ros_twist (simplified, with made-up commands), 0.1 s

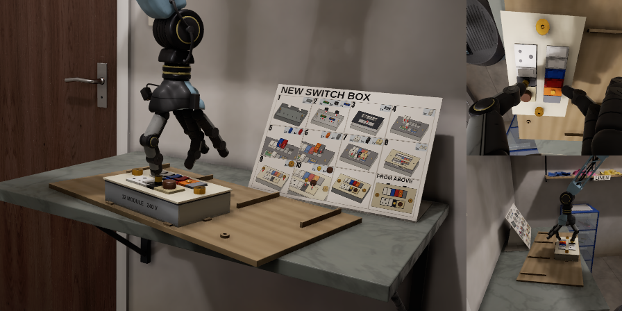R 619 -304 114, 0 1 -100, 97 -23 -1, 69, tips 0 -48 176, 30 122 159, 0 45 178, -30 124 157. Camera -355 -970 374, 86 46 -20, 48 -88 4

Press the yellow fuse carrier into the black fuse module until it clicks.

twist: {linear: {x: -0.019, y: 0.008, z: 0.112}, angular: {x: 0.00, y: 0.00, z: 0.00}}
gripper: {position: 0.094}
thumb: {thumb_x: 0.000, thumb_y: 0.020, thumb_z: -0.004}
index: {index_x: 0.000, index_y: 0.000, index_z: 0.000}
middle: {middle_x: 0.000, middle_y: 0.033, middle_z: 0.000}
ring: {ring_x: 0.000, ring_y: 0.000, ring_z: 0.000}
